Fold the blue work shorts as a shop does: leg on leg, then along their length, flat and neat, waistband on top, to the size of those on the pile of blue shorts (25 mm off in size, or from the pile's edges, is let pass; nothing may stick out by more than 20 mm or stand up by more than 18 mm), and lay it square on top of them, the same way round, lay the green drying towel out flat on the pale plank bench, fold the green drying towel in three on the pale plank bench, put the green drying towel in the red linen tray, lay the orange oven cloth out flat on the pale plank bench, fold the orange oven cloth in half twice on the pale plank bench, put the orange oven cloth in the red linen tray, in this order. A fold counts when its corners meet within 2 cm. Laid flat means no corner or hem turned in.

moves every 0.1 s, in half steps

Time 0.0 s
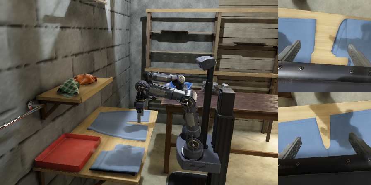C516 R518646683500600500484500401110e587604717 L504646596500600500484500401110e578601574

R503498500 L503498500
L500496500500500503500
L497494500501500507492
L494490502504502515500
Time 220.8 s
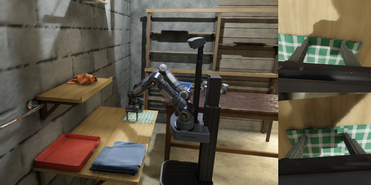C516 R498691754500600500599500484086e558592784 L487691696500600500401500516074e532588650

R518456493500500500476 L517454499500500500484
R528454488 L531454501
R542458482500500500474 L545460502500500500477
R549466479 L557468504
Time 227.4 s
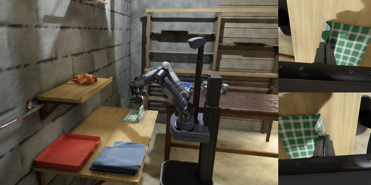C516 R509671747520598496597480484002e565586782 L499671700520598497403520517002e539583649

R468520505499500486500 L471520505497500487500
R469528506499500486500 L471530505496500485500
R469532506497500487500 L468532505497500487500
R471532505498500488500 L468532505498500488500
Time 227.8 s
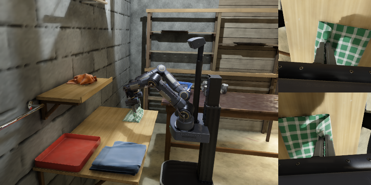C516 R502677749530595495594470485002e554594781 L493677702529595495406530516002e530591654

R470530504498500491500 L471530505500498490500
R471528505498500491500 L471528505498500491500
R469528506498500491500 L470528504498500491500
R471530505498500491500 L471530505498500491500
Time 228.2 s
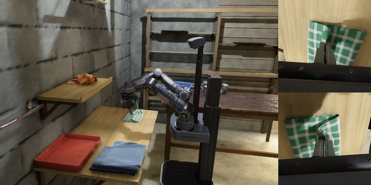C516 R496683750536593494592463485002e546602779 L486683703536593494408537515002e523601659

R471530505499500493500 L471530505498500491500
R475526504499500493500 L475528504499500493500
R477524503501500494500 L477524503499500493500
R484518502499500496500 L484518502
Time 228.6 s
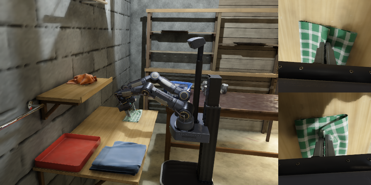C516 R490688751541591493590459485002e539610776 L481688704541591493410542515002e518611663

R488512502500500497500 L488512502500500497500
R496504501 L497506500
hold
hold
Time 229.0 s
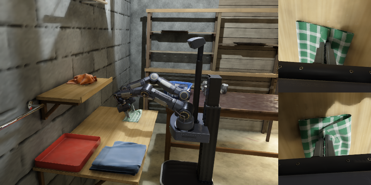C516 R489690751542591493589458485002e537613775 L480690704542591493411542515002e517614665

hold
L502498499
hold
R500500500 L499498498
R498500501 L496500501
R492502503 L491502502
R490502503 L488502502
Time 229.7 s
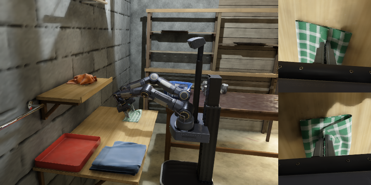C516 R488690751541591493590458485002e537614774 L479690704542591494411542515002e517616665

R488502504 L486502501
R488502504 L486502501
R488502504 L487502500
R491502505 L490502500
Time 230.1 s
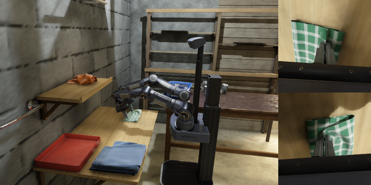C516 R486690752542591493589458485002e535617773 L476691705542591494411542515002e516620668

R495502504 L494500499
R498500501500500500500
hold
hold
hold
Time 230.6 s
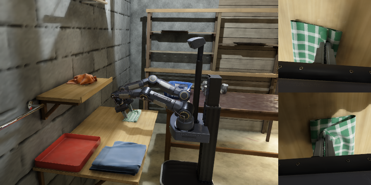C516 R484691753542591493589458485002e534618772 L474691705542591493411542515002e515622668

R503498500500500500518 L502498499500500500518
hold
hold
hold
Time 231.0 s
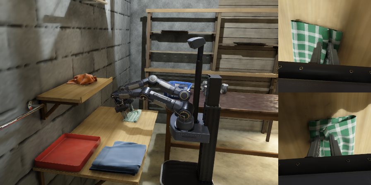C516 R484691753542591493589458485020e534618772 L474691705542591493411542515020e515622668

hold
hold
R506496498500500500518 L507498499500500500518
R513494497 L513494497
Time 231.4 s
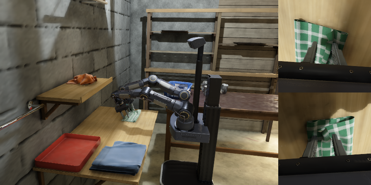C516 R485690753542591493589458485034e535617773 L475690705542591493411542515033e516621668

R519494495500500500522 L519492495500500500522
R522492495 L522492495
R520494497 L522494495
R520492497 L522492495
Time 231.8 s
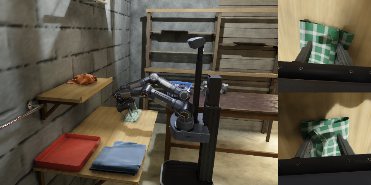C516 R488689752542591493589458485056e537614775 L478689704542591493411542515055e517616666

R518490496 L518490496
R510492497 L510492497
hold
hold
hold
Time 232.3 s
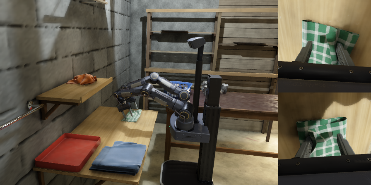C516 R490688752542591493589458485056e538612775 L480688704542591493411543515055e518613664

hold
R503500498501500504500 L503500500501500504500
R504500499502500509500 L504502499501500507500
R503500500503500513500 L504502499501500514500
R501502502504500518500 L503502498502500519500
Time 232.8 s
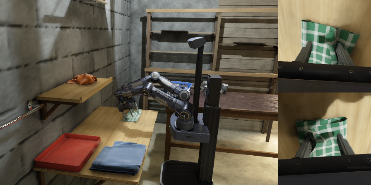C516 R490688752537593494591462485056e540609777 L481689704538592494409538515055e519610663

R502504499503500520500 L500504497505500522500
R502504499503500523500 L500504497505500522500
R497504500503500526500 L498504497504500525500
R496504501503500526500 L498502497504500525500
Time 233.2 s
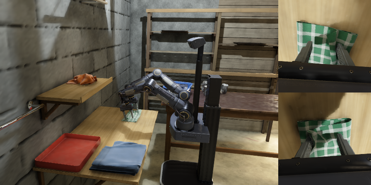C516 R490690752522597496596478484056e546603779 L480690703522597496404522516055e523602659

R494504499504500525500e521482514 L495502497504500525500
R492504503505500522500 L491504495503500523500
R483502508503500520500 L482504494503500520500
R477502513504500518500 L474502493504500518500
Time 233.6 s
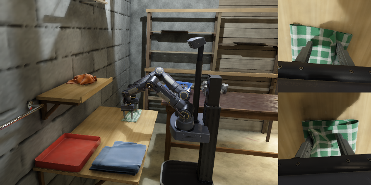C516 R489691752508600499598492484056e550599782 L479691703508600498402508516055e526596657

R476502511502500512500 L471500492503500513500
R479502512501500507500 L474500493
R479500512 L477502493
R480498511 L478502495
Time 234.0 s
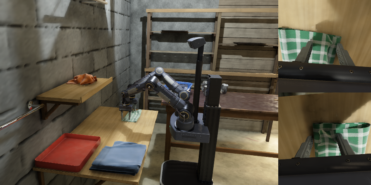C516 R483691755500600500599500484056e549600782 L472691701501600500401501516055e526597656

R482498509 L478500497
R482498509 L478498497
R479500509 L478498497
R479500509 L478498497
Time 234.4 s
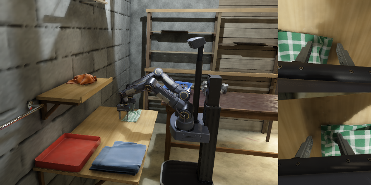C516 R479691757500600500599499484056e547603782 L468691701501600500401501516055e523600657

R479498509 L477498500
R481498508 L479500499
R479498506 L479498499
R484498505 L482500499
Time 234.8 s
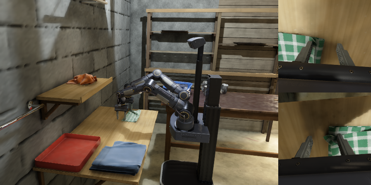C516 R474691759500600500599500484056e545605781 L462691701501600500401501517055e521604658

R487498503 L486498501
R491498502 L491498502
hold
hold
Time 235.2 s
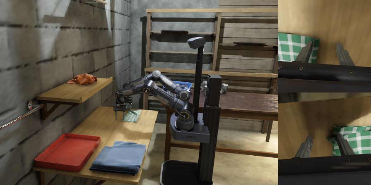C516 R472691760500600500599500484056e543607780 L460691701501600500401501516055e520606659

hold
hold
R502488499 L502488499
R502474499 L502476499
R504462499 L503462500
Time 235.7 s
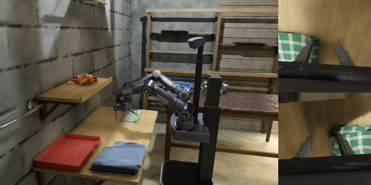C516 R472689760500600500599500484056e544606780 L460689701501600500401501516055e521605659

R507458499 L509458498
R517458499 L518458496
R527462496 L528462493
R540466496 L542466492
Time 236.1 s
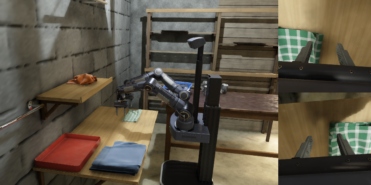C516 R474682760500600500599500484056e548601780 L462682701501600500401501516055e524600657

R547470495 L551470490
R547478495 L549478491
R537486496 L539486492
R523492497 L523492494500500500500
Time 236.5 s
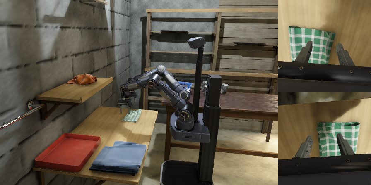C516 R483677759500600500599500484056e555594782 L472677699500600500401500516055e530592653

hold
hold
hold
R500502490500500500494 L499502498500500500497
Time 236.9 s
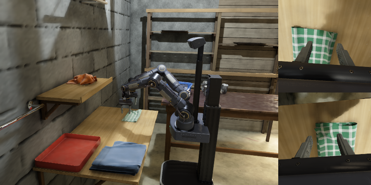C516 R484676759500600500599500484056e555594782 L473676699500600500401500517055e530591653

R498504481501500502481 L497506500500500500492
R498508471 L494512499
R498510466500500500468 L493516501500500500490
R497516464 L492518499
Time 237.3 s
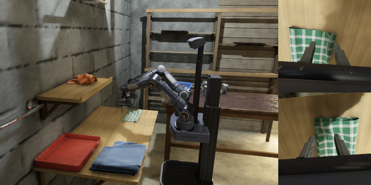C516 R484678754500600500599500484036e553594780 L472679699500600500401500517042e529592653

R494518467500500500475 L494520499500500500495
R496520470 L494520499
R497520474500500500489 L497520500501500502495
R500522477500500500500 L499522498
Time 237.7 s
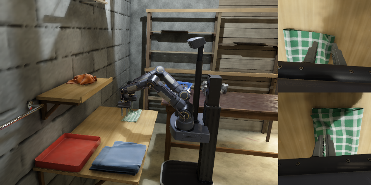C516 R482682748500600500599500484004e550596777 L470683699501600500401501517032e527595654

R499524480 L502524499
R499528483 L500526500
R498530484 L500526500
R500526487 L502522499
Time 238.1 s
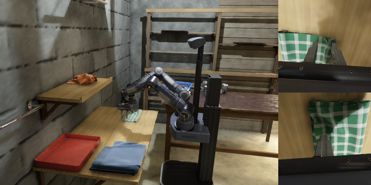C516 R482688744500600500599500484000e547599776 L470689699500600500401500517032e526597655

R501518492 L503516500
R502510496
L502502499
hold
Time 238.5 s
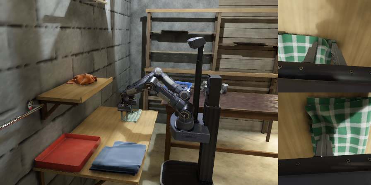C516 R482691743500600500599500484000e546600775 L470691699500600500401500517032e525598655

hold
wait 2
R501498502
R501496502 L503496500
hold
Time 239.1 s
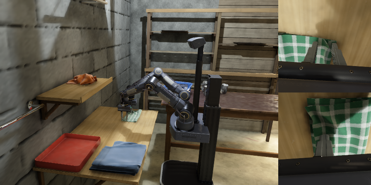C516 R482691743500600500599500484000e546600775 L470691699500600500401500517032e525598655

L503498500
hold
hold
L500498500500500500492
hold
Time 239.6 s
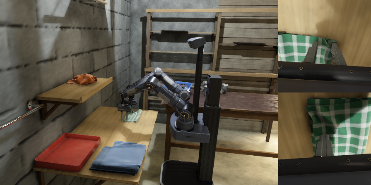C516 R482691743500600500599500484000e546600775 L470691699500600500401500517032e525598655

hold
hold
hold
hold
L502500499500500500492
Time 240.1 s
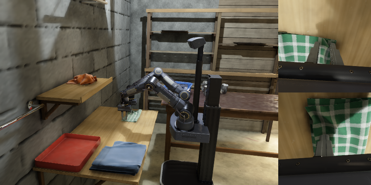C516 R482691743500600500599500484000e546600775 L470691699500600500401500517024e525598655

L500500500
hold
hold
L502498499
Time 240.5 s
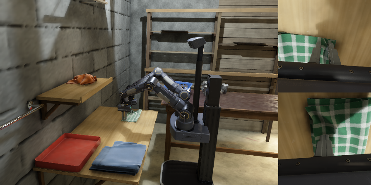C516 R482691743500600500599500484000e546600775 L470691699500600500401500517016e525598655

L502498499500500500493
hold
L500498500
hold
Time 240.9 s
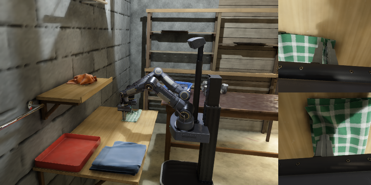C516 R482691743500600500599500484000e546600775 L469691699500600500401500517008e525598655

L500498500500500500495
hold
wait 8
R501500502
R502500506e499508508 L500498500
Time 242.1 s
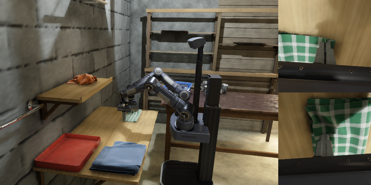C516 R482691743500600500599500484000e546600775 L469691699500600500401500517002e525598655

R504500512 L498498501
R505500516 L497498502
R505500519
R505500522 L496500501
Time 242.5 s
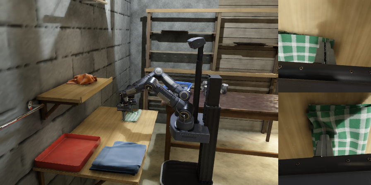C516 R482691746500600500599500484000e547600778 L469691700501600500401501517002e524599656

R506500521 L496500501
R506500521 L496500501
R505500522 L498498501
R503498523 L498498501
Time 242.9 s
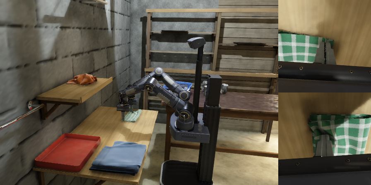C516 R483692751500600500599500484000e548600780 L467691700501600500401501517002e524600656

R502498522 L497498502
R502498522
R502500522 L498498501
R502498522 L497498500
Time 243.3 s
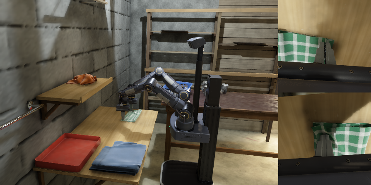C516 R483692756500600500599500484000e550600782 L467691701500600500401500517002e524600657

R502498522 L497500500
R501498517 L500500500
R500500513 L500500500
R502498509
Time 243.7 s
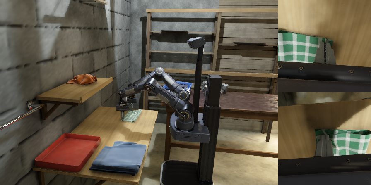C516 R483692760500600500599500484000e550600783 L466691701500600500401500517002e523601657

R501498504
R501498502
hold
hold
L502498499500500500510
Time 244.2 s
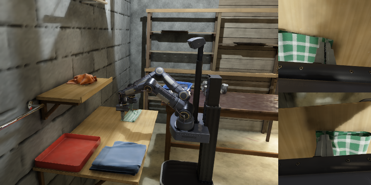C516 R483692760500600500599500484000e551600784 L466691701501600500401500517002e523601657

hold
hold
hold
hold
hold
